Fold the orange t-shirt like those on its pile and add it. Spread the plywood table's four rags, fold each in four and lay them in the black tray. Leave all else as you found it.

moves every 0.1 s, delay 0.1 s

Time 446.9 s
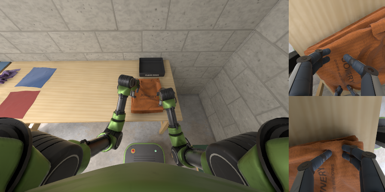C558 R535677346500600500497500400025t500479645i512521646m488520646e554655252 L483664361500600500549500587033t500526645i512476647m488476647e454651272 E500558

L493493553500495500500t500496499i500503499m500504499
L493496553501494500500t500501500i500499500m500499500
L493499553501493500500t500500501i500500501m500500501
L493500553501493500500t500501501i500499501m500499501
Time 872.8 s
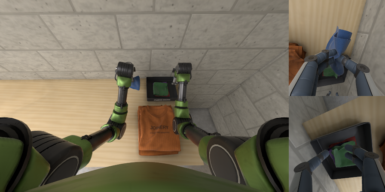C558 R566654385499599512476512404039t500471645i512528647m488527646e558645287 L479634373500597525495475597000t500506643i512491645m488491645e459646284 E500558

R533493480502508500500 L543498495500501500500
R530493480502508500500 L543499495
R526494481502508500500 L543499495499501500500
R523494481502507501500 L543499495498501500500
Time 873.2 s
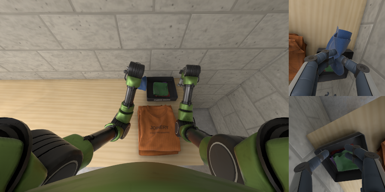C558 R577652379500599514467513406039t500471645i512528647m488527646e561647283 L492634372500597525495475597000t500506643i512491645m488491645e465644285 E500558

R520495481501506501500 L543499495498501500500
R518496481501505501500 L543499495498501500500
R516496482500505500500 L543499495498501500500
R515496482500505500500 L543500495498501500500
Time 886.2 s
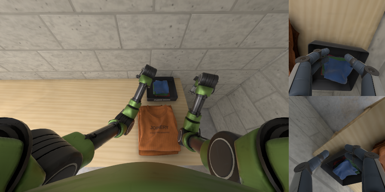C558 R594649359500599517446514417039t500471645i512528647m488527646e564651271 L506659380500600507489493599039t500528646i512473647m488473647e470641290 E500558

hold
hold
R497498500500499500500t500498500i500501500m500502500 L495497498t500502500i500498500m500498500
R494497501t500496500i500504500m500504500 L492495498501500500500t500504500i500496500m500496500
R491495502501497500500m500504500 L486492497t500504500i500496500m500496500
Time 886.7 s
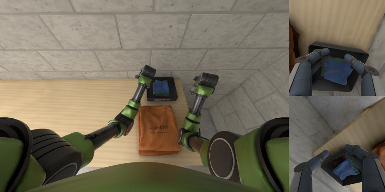C558 R594649359500599517446514417040t500471645i512528647m488528647e564651271 L505659379500600507489493599039t500529646i512472647m488472647e470641289 E500558

R488493503501497499500t500496500i500504500m500504500 L482490496502499500500
R486492504501496499500t500496500i500504500m500504500 L479489496t500504500i500496500m500496500
R484492505501496499500t500496500i500504500m500504500 L478489496502499500500
R484492505501496499500t500495500i500505500m500505500 L478489496502499500500t500506500i500494500m500494500
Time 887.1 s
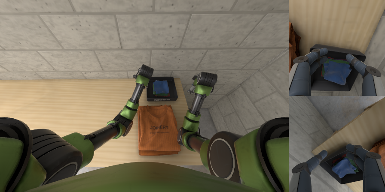C558 R591647360500598518449515415050t500466645i512533647m488533646e564651272 L500656379500600509488491599049t500534646i512468647m488468647e467642288 E500558

R484493505501496499500i500504500 L478489496502499500500t500503500i500497500m500497500
R484493505501496499500t500495500i500505500m500505500 L479490497502499500500t500506500i500494500m500494500
R484494505501496499500i500504500m500504500 L479490497502499500500t500503500i500496500m500496500
R484494505501496499500t500495500i500506500m500506500 L479490497502499500500t500506500i500494500m500494500
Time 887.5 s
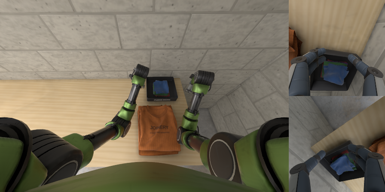C558 R586645362500598519453517413060t500461645i512538647m488538647e563651274 L493653378500599511487489599059t500539646i512463647m488463647e464644287 E500558

R483495505501496500500i500504500m500504500 L479491496502499500500t500503500
R483495505501496500500t500494500i500506500m500506500 L479491497502499500500t500506500i500494500m500494500
R483495505501496500500t500496500i500504500m500504500 L480492497502500500500t500504500m500496500
R483496505501496499500t500494500i500506500m500506500 L480492497502500500500t500506500i500494500m500494500
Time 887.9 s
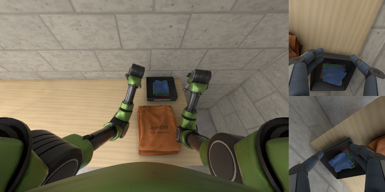C558 R582644364500598520457518412069t500456645i512542647m488542647e562650275 L488651377500599513486487598068t500543646i512458647m488458647e463645286 E500558

R483496504501496499500t500497500i500504500m500504500 L480492497502499500500
R483497504501496499500t500495500i500506500m500506500 L480493497502499500500t500506500i500494500m500494500
R483497504501496499500i500504500m500504500 L480493497502499500500
R483497505501496499500t500494500i500506500m500505500 L480493497502499500500t500506500i500494500m500494500
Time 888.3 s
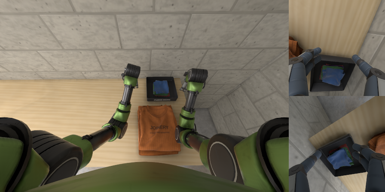C558 R576643366500598521461519410082t500450645i512549647m488549647e560650276 L481648377500599515485485598082t500550646i512451647m488451647e460646285 E500558

R483498505501496499500t500496500i500504500 L481493497502499500500
R482498505501496499500t500494500i500505500m500506500 L481494497502499500500t500505500i500495500m500495500
R482498505t500496500m500504500 L481495497502499500500t500505500i500495500m500495500
R482498504501496500500t500494500i500505500m500506500 L481495497502499499500t500505500i500495500m500495500
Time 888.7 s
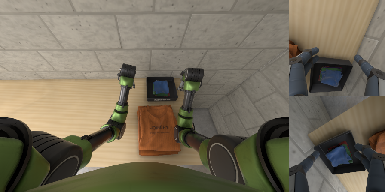C558 R571642368500598521465520409091t500445645i512554647m488553647e559650276 L476646376500599517485483597092t500555646i512446647m488446647e458646284 E500558

R482498504501496500500t500496500i500504500 L481494497502499499500t500505499i500495499m500495499
R482498504501496499500t500495500i500506500m500506500 L481494498502499500500t500505499i500495499m500495499
R482498505501497499500t500496500 L482494498502499500500t500505500i500495500m500495500
R482498505501497499500t500495500i500506500m500505500 L482495498502498500500t500505500i500495500m500495500
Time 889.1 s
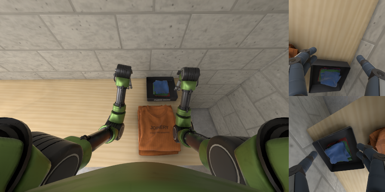C558 R565642370500597522469521407104t500439646i512560647m488560647e557650277 L469645376500598519483481597105t500562645i512440647m488440646e455647283 E500558

R481498505501497499500t500496500m500504500 L482495498t500503500i500497500
R481498504501497499500t500495500i500505500m500505500 L482495497502499500500t500504500i500496500m500496500
R481498504501496499500t500496500i500504500m500504500 L482496497502499500500t500504500i500496500m500496500
R482499504t500495500i500505500m500505500 L482496497t500505500i500495500m500495500
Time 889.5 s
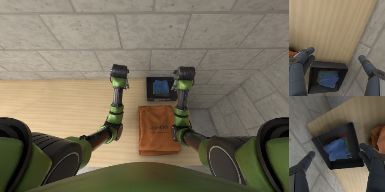C558 R560642371500597523472522407114t500434646i512565647m488565647e556649278 L464643376500598521482479596114t500566645i512435647m488435647e454648282 E500558

R481499504501496500500t500496500i500504500m500504500 L482496498502499500500
R481499505501497500500t500495500i500505500m500505500 L483496498t500505500i500495500m500495500
R482499504501497499500t500496500i500504500m500504500 L483497498502499500500
R484499504500497499500t500497500 L485497498t500504500i500496500m500497500
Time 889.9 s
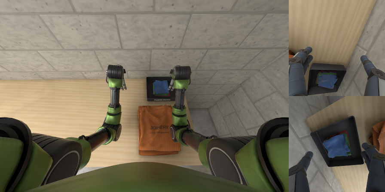C558 R554642373500597524476523406126t500428645i512571647m488571647e554649279 L459642375500597523481478596125t500572645i512430647m488429646e452648281 E500558

R487499502 L488497498501499500500
Lt500501500m500499500
R496500500
hold
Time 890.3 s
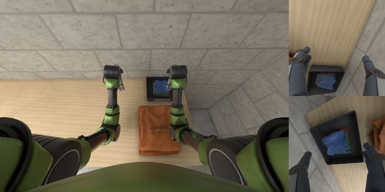C558 R550641374500597524478523405126t500425645i512574647m488574647e553649280 L455642375500597524480476595126t500576645i512425647m488426646e450649280 E500558

hold
R500499499
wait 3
R501499499
L501500499
hold
hold
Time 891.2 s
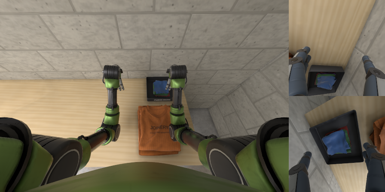C558 R550641374500597524478523405126t500425645i512574647m488574647e552649280 L455642375500597524480476595126t500575645i512426647m488426646e450649280 E500558

hold
hold
L500499499 B495502500
B487504500
R500498497501500500500 B478507500
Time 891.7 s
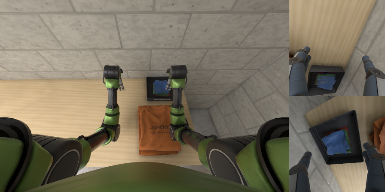C558 R550642374500597523478523405126t500425645i512574647m488574647e552648280 L455642375500597524480477595126t500575645i512426647m488426646e450649280 E500558

R499497495 B469510501
B460514501
B453516501
B448518501
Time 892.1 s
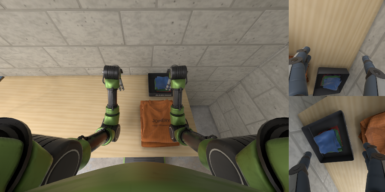C558 R550641374500597524478524405126t500425645i512574647m488574647e552649279 L455642374500597524480476595126t500575645i512426647m488426646e450649280 E500558

B443519501
B438520501
B435521502
B434522502
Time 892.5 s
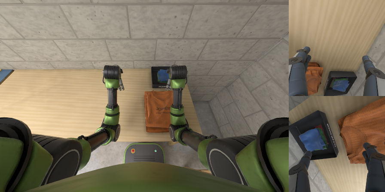C558 R550642374500597524478524405126t500425645i512574647m488574647e554649282 L455642375500597524480477595126t500575645i512426647m488426646e451649283 E500558

B434522501
B435522501
B438521501
B442520501
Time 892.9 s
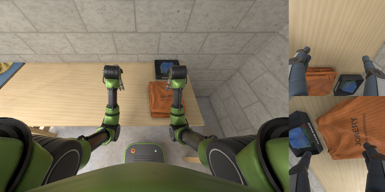C558 R550641375500597524478524405126t500425645i512574647m488574647e554649283 L455642375500597524480476595126t500575645i512426647m488426646e452649284 E500558

B447518501
B453516501
B459513501
B467510501
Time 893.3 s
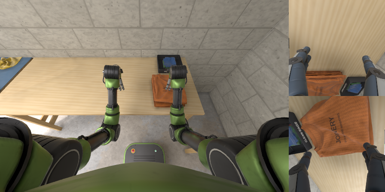C558 R550641375500597524478524405126t500425645i512574647m488574647e554649283 L455642376500597524480476595126t500575645i512426647m488426646e451649284 E500558

B476508501
B485505500
hold
hold
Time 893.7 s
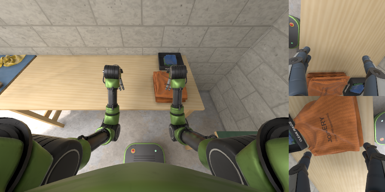C558 R550641375500597525478524405126t500425645i512574647m488574647e553649281 L455642376500597524480476595126t500575645i512426647m488426646e451649282 E500558

hold
B499500500
hold
hold
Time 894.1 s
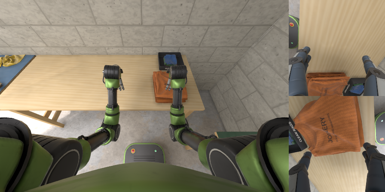C558 R550642374500597524478524405126t500425645i512574647m488574647e552649279 L455642375500597524480477595126t500575645i512426647m488426646e450648280 E500558

hold
hold
hold
hold
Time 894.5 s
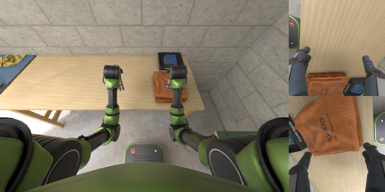C558 R550642375500597524478524405126t500425645i512574647m488574647e553649280 L455642375500597524480476595126t500575645i512426647m488426646e450649281 E500558

hold
hold
hold
hold
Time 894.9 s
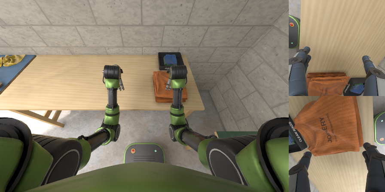C558 R550641374500597524478524405126t500425645i512574647m488574647e552649280 L455642375500597524480476595126t500575645i512426647m488426646e450649281 E500558

hold
hold
hold
hold
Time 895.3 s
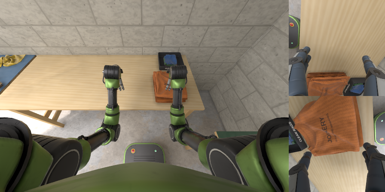C558 R550641374500597524478524405126t500425645i512574647m488574647e553649280 L455642375500597524480476595126t500575645i512426647m488426646e450649281 E500558

done
